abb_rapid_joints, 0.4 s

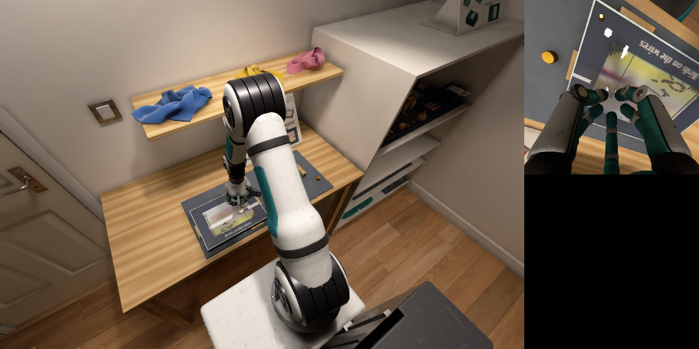R joints 8 42 113 0 25 -70, 530 -67 71, 0 0 -100, 47 88 0, 28, tips 0 -22 147, 21 -7 147, 13 18 147, -13 18 147, -21 -7 146. Torso joints 769. Base. Head -32 50. Camera 8 144 911, 54 -34 -77, -53 -85 0
MoveAbsJ [8.1,42.0,112.8,-0.3,25.2,-69.7], vmax, fine, tool0;
g_MoveTo 28.1;
Set_thumb [0.0,-21.9,146.6];
Set_index [20.8,-6.7,146.5];
Set_middle [13.3,17.7,146.6];
Set_ring [-13.0,17.9,146.7];
Set_little [-20.6,-6.9,146.3];
Set_torso [768.8];
Set_base [0.0,0.0,0.0];
Set_head [-32.0,50.1];

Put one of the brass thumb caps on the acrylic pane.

MoveAbsJ [8.0,42.0,112.8,-0.3,25.2,-69.6], vmax, fine, tool0;
g_MoveTo 28.0;
Set_thumb [0.0,-22.0,146.6];
Set_index [20.6,-7.1,146.6];
Set_middle [13.3,17.6,146.6];
Set_ring [-12.9,17.9,146.7];
Set_little [-21.2,-7.3,147.1];
Set_base [-6.1,-86.9,0.3];
Set_head [-31.9,50.1];
